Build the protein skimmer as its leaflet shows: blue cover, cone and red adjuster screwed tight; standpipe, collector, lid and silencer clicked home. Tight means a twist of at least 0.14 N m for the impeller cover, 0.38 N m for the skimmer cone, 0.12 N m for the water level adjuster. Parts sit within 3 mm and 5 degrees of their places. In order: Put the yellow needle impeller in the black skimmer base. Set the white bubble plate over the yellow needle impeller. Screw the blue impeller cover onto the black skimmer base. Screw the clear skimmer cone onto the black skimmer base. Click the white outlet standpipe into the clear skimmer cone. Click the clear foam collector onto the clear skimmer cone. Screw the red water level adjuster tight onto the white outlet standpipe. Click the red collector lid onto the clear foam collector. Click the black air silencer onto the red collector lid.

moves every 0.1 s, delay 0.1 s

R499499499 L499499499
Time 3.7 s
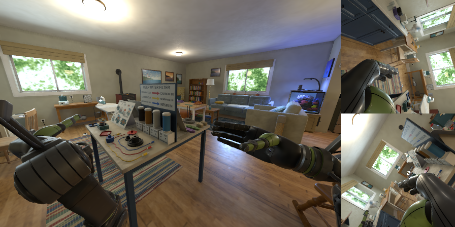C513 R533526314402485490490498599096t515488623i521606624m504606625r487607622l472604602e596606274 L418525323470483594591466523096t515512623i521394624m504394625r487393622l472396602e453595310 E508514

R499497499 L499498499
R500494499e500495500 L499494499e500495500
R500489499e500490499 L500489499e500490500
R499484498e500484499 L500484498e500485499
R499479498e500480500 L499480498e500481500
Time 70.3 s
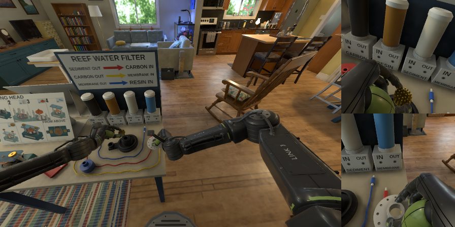C541 R477629340442580515525500597017t516524624i515566625m506545562r490543556l478541551e570565312 L430624349558568544561499421018t518476624i518433626m506455562r490457556l478458551e370570252 E500542

R502499500 L502499499
R503499500 L503499499
hold
R502499499
L501498499
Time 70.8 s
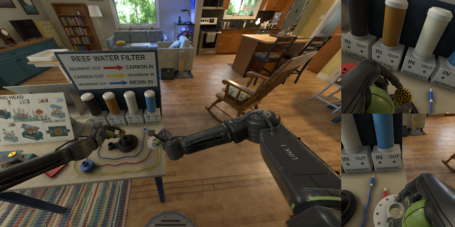C541 R478629340442580515525500597016t516524624i515567625m506545562r490543556l478541551e571565312 L430624349558568544561499421018t518476624i518433626m506455562r490457556l478458551e370570252 E500542

hold
L501499499
L503501500499500502500
L505504500499500503500
L505506500499500503500
L504508499
L502507499499500501500
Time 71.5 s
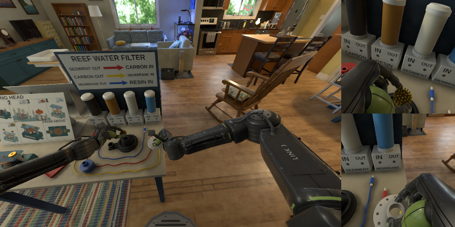C541 R478629340442580515525500597016t516524624i515567625m506545562r490543556l478541551e571565312 L431626349556571543561500421018t518476624i518433626m506455562r490457556l478458551e371572254 E500542

L500505499
L500504499
L501504499
Rt500517496
L501500499
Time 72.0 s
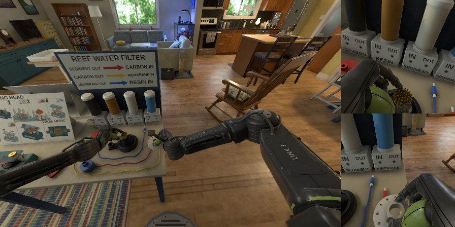C541 R478629340442580515525500597016t516524624i515567625m506545562r490543556l478541551e571565312 L431630349556572542561499420018t519476624i518433626m506455562r490457556l478458551e372574254 E500542

L501499499
Lt501474492
L501499499
L501502499
L501505500
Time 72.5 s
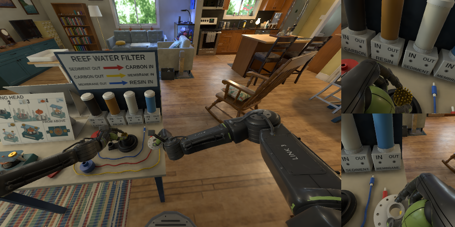C541 R478629340442580515525500597017t515524624i515566625m506545562r490543556l478541551e571565312 L432630349556572542561499421018t518476624i518433626m506455562r490457556l478458551e372574254 E500542

L501506500
L500506499
L500506499
L501505499
L501502499
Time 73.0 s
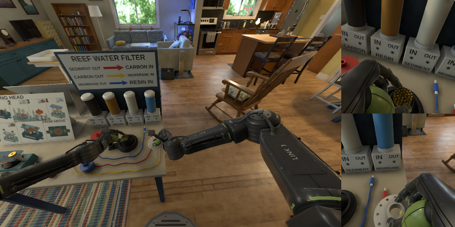C541 R478629340442580515525500597017t515524624i515566625m506545562r490543556l478541551e571565312 L431634349556572542561499420018t518476624i518433626m506455562r490457556l478458551e373576255 E500542

hold
hold
Lt501483496i501517495
Lt500496499i500504499
Lt500502500i500499500
Lt500504500i500497500
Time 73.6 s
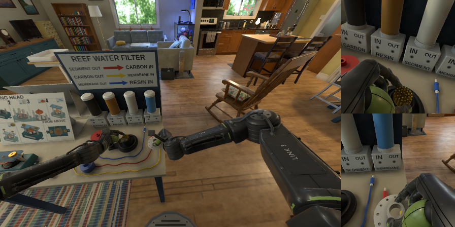C541 R478629340442580515525500597017t515524624i515566625m506545562r490543556l478541551e571565312 L432635349556572542561499421019t518477624i518432626m506455562r490457556l478458551e373576255 E500542

Lt500504500i501496500
hold
L501499499t499501500i499498500m500501502r500501502l500501501
Lt498500500i498499500m500501507r500502504l501502503
L500497499t497502500i497496500m500502507r500503505l501502506
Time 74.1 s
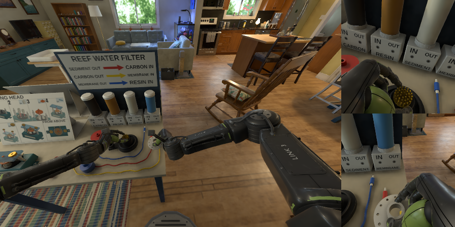C541 R478629340442580515525500597017t515524624i515566625m506545562r490543556l478541551e571565312 L431635349556572542561499421025t518481624i518427626m506456563r490458557l478458552e373576255 E500542

L497491496m500501507r500501506l500501504e497491498
L492484493t499505500i499494500m500500505e494484494
L487477489i499496500m500499504r500500502l500500502e491478488
L486475487t499505500i499495500r500500502
L488477489t500504500m500500502r500500502
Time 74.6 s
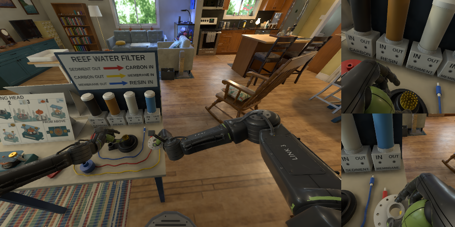C541 R478630340442580515525500597017t515524624i515566625m506545562r490543556l478541551e571565311 L427628346556572542561499421032t515486624i515421626m506456573r490459563l478460557e370571251 E500542

L493485492r500500502l501500501
L497492496t500501500r500500502
Ll500500501
Ll500501501
hold
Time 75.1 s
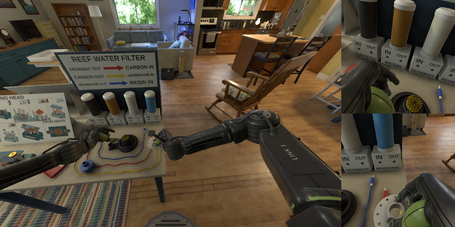C541 R478630340442580515525500597017t515524624i515566625m506545562r490543556l478541551e571565312 L424623344556572542561499421036t515489624i515418626m506457574r490460566l478460559e368564247 E500542

Li500499500
Lt500504500i501494500m500500506
Lt500511501i504487501m499495525
Lt500519500i506483500m499471545
Lt500520498i506485499m498448543
Li506488498m500444526
Lm503465506
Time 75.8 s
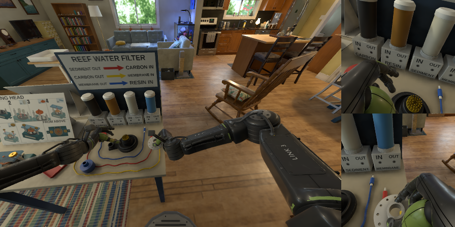C541 R478630340442580515525500597017t515524624i515566625m506545562r490543556l478541551e571565312 L424623344556572542561499420083t515508624i521399626m504421623r490460566l478461559e368564247 E500542

Rt502517495 Li502497499m502482500
hold
hold
hold
L496499494498496502500t500498501i500501500m500503500
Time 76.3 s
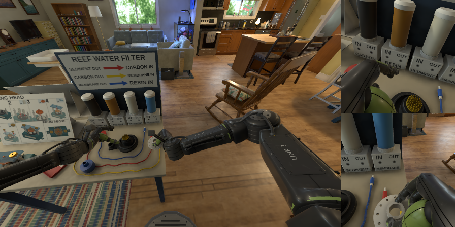C541 R478630340442580515525500597017t516524624i515566625m506545562r490543556l478541551e571565312 L424623344556572542561499420096t515512623i524396625m506394626r490460566l478461559e368564247 E500542

L491499487495491505500t500495502i500503501m500505500
L483499478490485510500
L476499471485480514500t500494502i500498500m500499500
L472500466480476514500t500487502i500502500m500502500r500500498l501500499
L470502464478475513500t500496500i500501500m500504500r500501500l501500500
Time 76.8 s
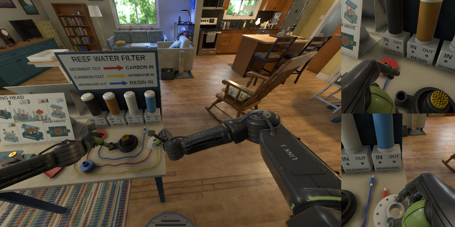C541 R478630340442580515525500597017t516524624i515566625m506545562r490543556l478541551e571565312 L414624333532586539579498439093t515506625i524399626m506397626r490460566l478461559e367562246 E500542

L469502464477475513500i500500499m500504500r500501500
L469503465476475512500t500502499i500502499m500504500r500500501l500500501
L472508469478477509500t500499499i500501498m500504500
L477514475481481506500m500504500
L487517484488488503500t500495501i500493498m500502500r500500499
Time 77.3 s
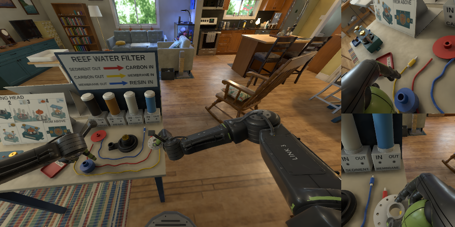C541 R478630340442580515525500597017t516524624i515566625m506545562r490543556l478541551e571565312 L396628315502600507598499480081t515501625i523407628m506404626r490460566l479461560e369564250 E500542

L496516494t500501500i501497499m500502500r499500500
L500510499t500501500i500501500m500501500r499500500
L501503499r500500501
hold
Lr501500500
L500500500
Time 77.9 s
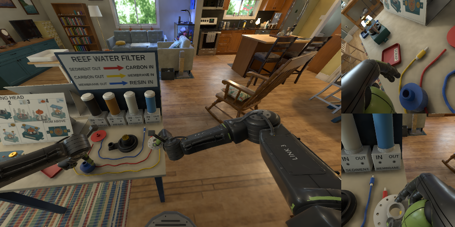C541 R478630340442580515525500597017t516524624i515566625m506545562r490543556l478541551e571565312 L394633312501600500599499487080t515501624i523406626m506406626r490460567l479461560e370568252 E500542

L499506501
L497512502
L497518502
L499520502e503506505
L500518501
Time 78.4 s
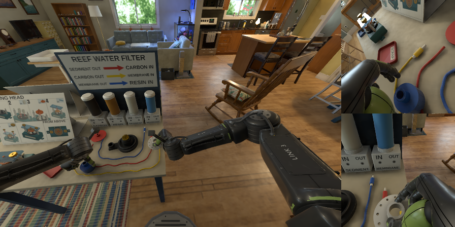C541 R478630340442580515525500597017t516524624i515566625m506545562r490543556l478541551e571565312 L392640313501600500599499487080t515501624i523406626m506406626r491460566l479461560e370569253 E500542

L500513500
L501507498
hold
hold
Lt500495500i500503500m500505500
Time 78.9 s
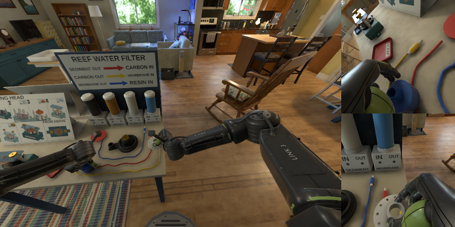C541 R478630340442580515525500597017t516524624i515566625m506545562r490543556l478541551e571565312 L392645313501600500599499487080t515501624i523406626m506406626r491460566l479461560e371571254 E500542

hold
hold
Lt500496500i500503500m500505500
Lt500496500m500505500
Lt500496500i500503500m500505500
Lt500496500i501503500m500505500
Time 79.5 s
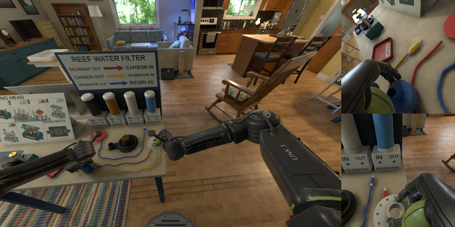C541 R478630340442580515525500597017t516524624i515566625m506545562r490543556l478541551e571565312 L392645313501600500599499487068t515494624i523410626m506413626r491460566l479461560e371571254 E500542

Lt500496500m500505500
Lt500496500i500503500m500505500
Lt500496500i500503500m500505500
Lt500496500m500505500
Lt500501500i500503500m500500499
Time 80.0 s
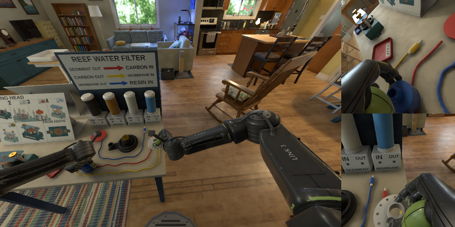C541 R478630340442580515525500597017t516524624i515566625m506545562r490543556l478541551e571565312 L392645313501600500599499487056t515489625i524415626m506420626r491460566l479461560e371571254 E500542

Li500504500
hold
Li500504500
Li500505500
Li500505500
Li500502500
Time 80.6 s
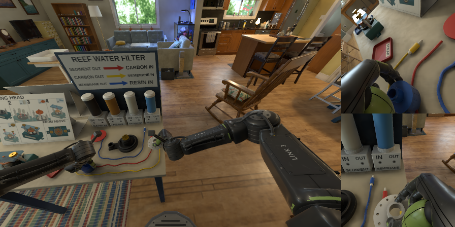C541 R478630340442580515525500597017t516524624i515566625m506545562r490543556l478541551e571565312 L392645313501600500599499487055t515490624i524420626m506420625r491460566l479461560e371571254 E500542

Lt501485499i499506499m500506500r500500498l500500499
Lt502469495i499513498m500513498r500500497l500500497
Lt503459490i498519496m500518496l501500497
Lt503462490m500517495r500500497
Lt503460489i498523495m500520494r500500497l501499497
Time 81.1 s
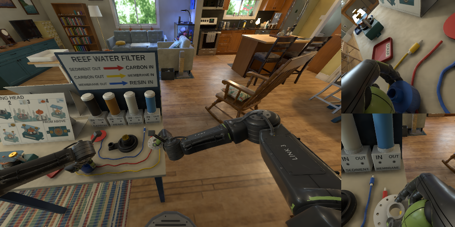C541 R478630340442580515525500597017t516524624i515566625m506545562r490543556l478541551e571565312 L392645313501600500599499487050t515487624i524422626m506421625r491460564l479461557e371571254 E500542

Lt503461489
Lr499500497
L501497499r499500497l500500498
L501492499
L501486500t505460489r500499497l500500498
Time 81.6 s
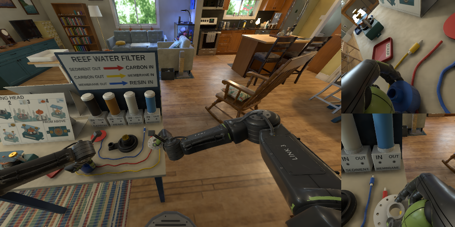C541 R478630340442580515525500597017t516524624i515566625m506545562r490543556l478541551e571565312 L392645313501600500599499487050t514487625i525423626m507422625r490460559l479460554e371571254 E500542

L501482499
L501483499
L500489499r500499499l500499499
hold
hold
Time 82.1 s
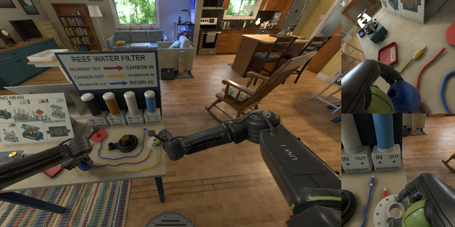C541 R478630340442580515525500597017t516524624i515566625m506545562r490543556l478541551e571565312 L392638313501600500599499487050t515487625i525423626m507422625r490459557l478460552e370569253 E500542

Lr500498499l500499499
L502498500
L506496503500499500500
L512493509500498500500
L521487517500496500500
L529481524500495500500
L531476526500494500500e519511537
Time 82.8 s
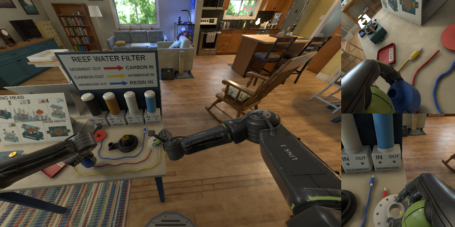C541 R478630340442580515525500597017t516524624i515566625m506545562r490543556l478541551e571565312 L397636317501600500600499490050t515487625i525423626m507422625r490457556l478458551e373572259 E500542

L529476524500494500500e518498538
L529474525500495500500e518480542
L530471526500494500500t505460488r499500500e520466544
L533470528501493500500e526463545
L535475531501493500500e532470542
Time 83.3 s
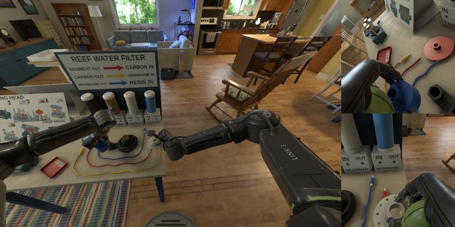C541 R478630340442580515525500597017t516524624i515566625m506545562r490543556l478541551e571565311 L413623332501600500600499501050t515487625i525423626m507422625r490457556l478458551e383567281 E500542

L536486531500493500500e537477539
L534503529500494500500e539483534
L525514521501496500500e533489525
L512516510e517491512
Rt500517496i502483495 L503512501e506496504
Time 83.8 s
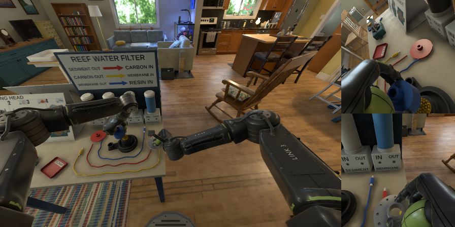C541 R477630340442580515525500597017t516524624i515566625m506545562r490543556l478541551e570565311 L429620347500600500599500513050t516487625i525423626m507422625r490457556l478458551e401555299 E500542

L499505498e503500502
hold
hold
hold
hold
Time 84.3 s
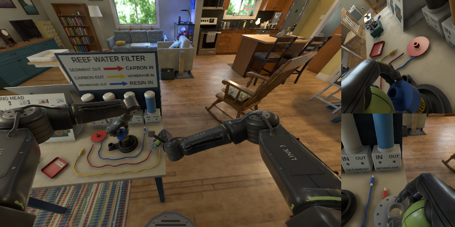C541 R477631340442580515525500597017t515524624i515566625m506545562r490543556l478541551e571565311 L430624348500600501599500513050t516487625i525423626m507422625r490457556l478458551e403554301 E500542

L504500500
L506503501
L507506502
L506508502499500500500
L504511500
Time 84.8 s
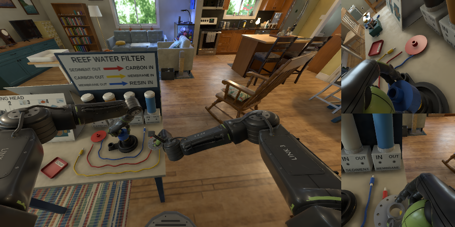C541 R477630340442580515525500597017t515524624i515566625m506545562r490543556l478541551e571565311 L432626349500600501599499513050t516487625i525423626m507422625r490457556l478458551e404556302 E500542

L502513499
L501511499
L500508499
L500506499
L501505499
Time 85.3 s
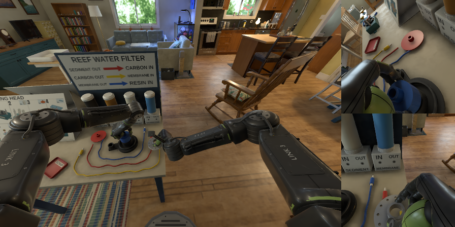C541 R477630340442580515525500597017t515524624i515566625m506545562r490543556l478541551e570565311 L433633349501600500599499513050t516487625i525423626m507422625r490457556l478458551e406559302 E500542

L501502499
hold
hold
L501500499500510500500
L501500499500522501500
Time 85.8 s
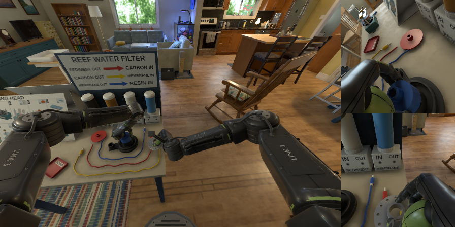C541 R477631340442580515525500597017t515524624i515566625m506545562r490543556l478541551e570565311 L432634350500600500599500511050t517487625i525423626m507422625r490457556l478458551e407560303 E500542

L501500499501534501500e484489492
L500500500500542500500
L500500500500545500500
L500501500500546501500e472491479
L501501500500546501500
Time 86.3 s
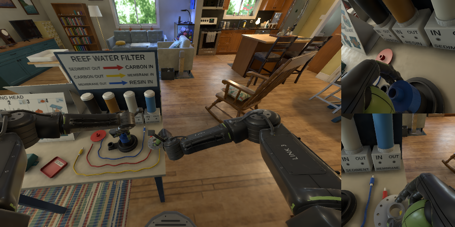C541 R477629340442580515525500597017t515524624i515566625m506545562r490543556l478541551e571565312 L432633350501600500583500444050t517487624i525423626m507422625r490457556l478458551e396554297 E500542

L501501500500546501500e473492475
L501501500501546501500
L501501500501546500500
Re501500500 L501501500500546500500e483492478
L501501500500545501500
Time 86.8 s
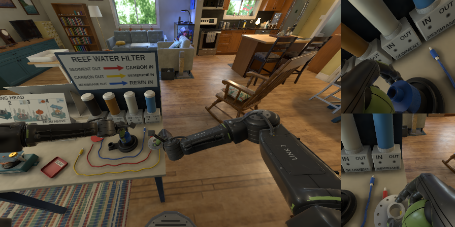C541 R477630340442580515525500597017t515524624i515566625m506545562r490543556l478541551e571565312 L433634350501600500511500401050t517487624i525423626m507422625r490457556l478458551e383551283 E500542

L501501500501536501500
L501501499501527500500e501487500
L501501499501522500500
L501501499500521500500
L501501500500519500500e509487509
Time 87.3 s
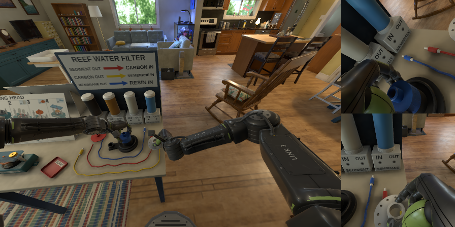C541 R478630340442580515525500597017t515524624i515566625m506545562r490543556l478541551e571565312 L433634350500600500455500411050t517487624i525423626m507422625r490457556l478458551e381543280 E500542

L500501500501516500500
L500501500501515500500
L500501500501515500500t502459488i496522494
L501501500500515500500
L501501499500515500500e495525496
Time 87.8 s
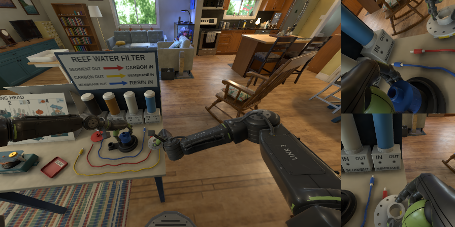C541 R477630340442580515525500597017t515524624i515566625m506545562r490543556l478541551e571565312 L433634351500600500430500428050t518488624i524423626m507423625r490457556l478458551e381544281 E500542

Re500500500 L500501499500521500500e497529497
L500502499500530501500t500459488i498521495
L501501499500536500500
L501501499500536499500
L501501499500533500500
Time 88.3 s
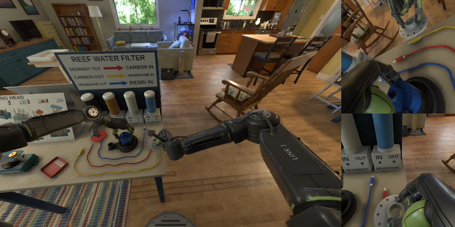C541 R477630340442580515525500597017t515524624i515566625m506545562r490543556l478541551e571565312 L433634351500600500404500471050t518488624i523423625m506423625r490457556l478458551e382556282 E500542

L501501499501527500500t498460488m500518494
L501501498500519500500
L501501498500510500500t495460488
hold
Lt491460489
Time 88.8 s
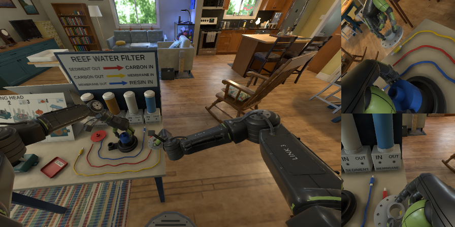C541 R477630340442580515525500597017t515524624i515566625m506545562r490543556l478541551e571565311 L433634351500600501400500505049t522487624i523422625m506424625r490457556l478458551e388560288 E500542

hold
Lt496474495i500515498m501511497
Lt498494500i500504500m500503500
Lt500501500i500498500m500499500
Lt499503500i500496500m500496500
Lt498506500i500493500m500493500r500500501l500500501
Rt502517496 Lt495506500i500492500m501491500r500502504l500501504
Lt494503500i501497500m501495500r500501503l500501503
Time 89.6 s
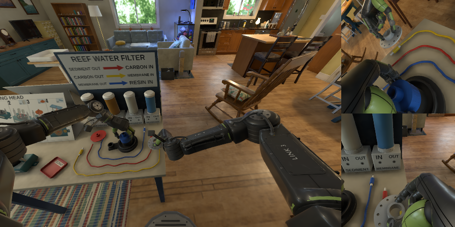C541 R477630340442580515525500597017t515524624i515566625m506545562r490543556l478541551e571565311 L433635350500600500400500506057t522491624i523418626m506420625r490457556l478458551e388561288 E500542

Lt495499500r500502506l501502505
Lt497497500r500501505l500500503
Lr500500504l500499503
Lr500500502l501500502
Lt499499500r500500502l501500501
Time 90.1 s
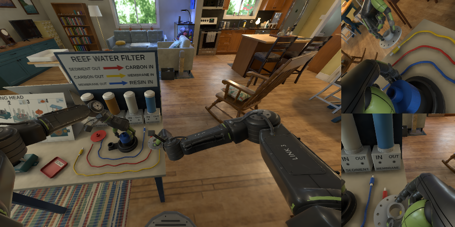C541 R478630340442580515525500597017t515524624i515566625m506545562r490543556l478541551e571565311 L433635350501600500400501506063t516492624i524415626m506414625r490460563l478460557e388561288 E500542

hold
L501496499t499502500i500498500m500498500r500500502l500501501
L501489499
L501478500499498500500t500505500i500495500m500495500
L500464501496493500500l501500501e498484501
L499456504491486499500l501500501e499479500
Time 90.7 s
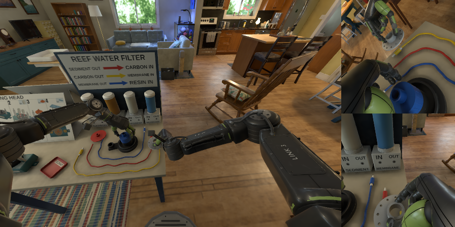C541 R478630340442580515525500597017t515524624i515566625m506545562r490543556l478541551e571565311 L433630350501600500400501505066t515494624i524412626m507412625r490460566l478461559e387559287 E500542

L499459507486478497500
R499498500500499500500 L498466509483472494500
R492496502500498500500 L496469510482469492500
R482491504500496500500 L495469510482469490500
R470484507500492500500e481498504 L495470510483469489500e495492496
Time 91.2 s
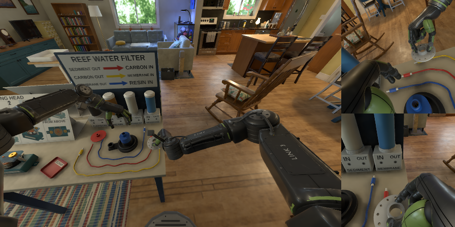C541 R476629340442580514524500597017t515524624i515566625m506545562r490543556l478541551e570565312 L432610354513596476407504462072t515496624i524410626m507410625r490460566l479461560e386552287 E500542

R460477510500490500500e477496504 L495470509484468488500e493494492
R456470512501489500500t501518496e471487505 L495470508485469487500e489500487
R455467512501488500500t501521495i503480494e467478505 L495471507486469485500
R453469512500487500500t502524493i504477492 L495473506488470484500
R453478512500487500500t502526492i505474491 L496474504491473485500
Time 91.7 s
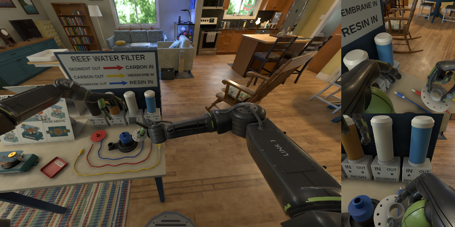C541 R455617345440580503505500600017t515524624i515566625m506545562r490543556l478541551e556558314 L431594359552580469445502416072t515496624i524410626m507409625r490460566l479461560e381549281 E500542

R456496511500489501500t502528491i505473490e462513496 L498480503494480489500
R465514510500491501500i504473489e469534492 L500488501497488493500e494504490
R483521506e481536492 L501495500499495497500
R497519501t505528491e493527494
R503510499501500500500t505527491i501474490e497515497 L502498499500500500500
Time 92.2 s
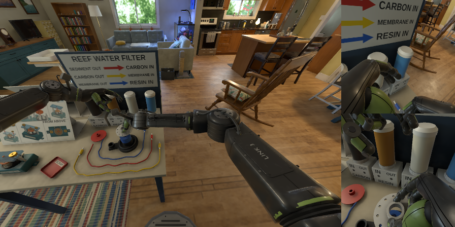C541 R434617351441580492487501599016t513524624i518566625m506545562r490543556l478541551e541565312 L430585362573566481475500403072t515496624i524410626m507409625r490460566l479461560e377550273 E500542

Rt505519495i500482494
Rt504513497i500489497
R501500498t502513497
Rt500513497
hold
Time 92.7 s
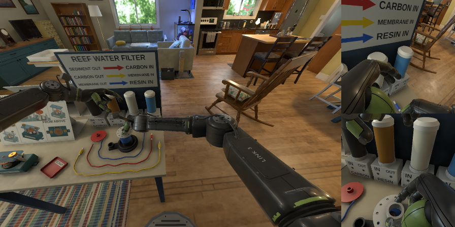C541 R434620351441580492487500599017t517524624i515566625m506545562r490543556l478541551e540569311 L430585362573566481475500403072t515496624i524410626m507409625r490460566l479461560e376550273 E500542

R499499498
R497500496501500499500e491505498
R495502495502500498500e491509496
R495503496502500498500e491511495
R497505497e493511495
